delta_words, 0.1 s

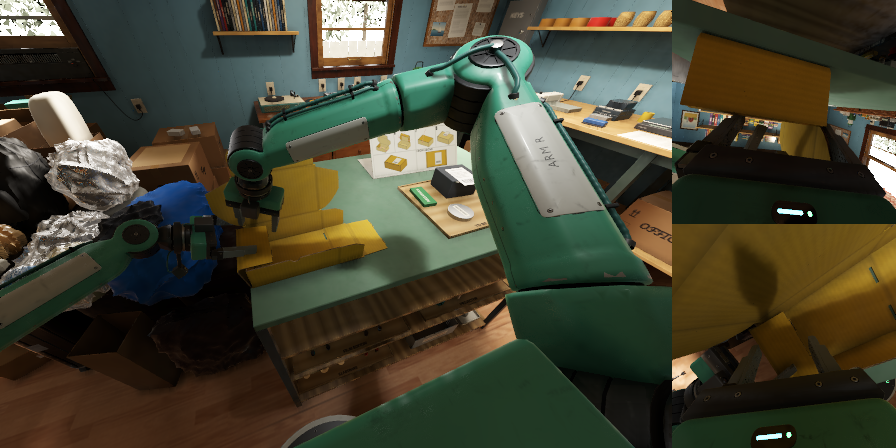R -190 363 414, -22 95 22, 97 23 -5, 69. L -230 402 415, 83 35 43, -46 1 89, 110. Base. Head -20 41. Camera 488, 0 66 75, 100 0 0

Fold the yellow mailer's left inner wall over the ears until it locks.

R left 23 down 8 away 2 tipaway 6 ccw 13 tipright 2 L left 1 down 4 away 1 tipleft 1 close 1 B500500500 E500500
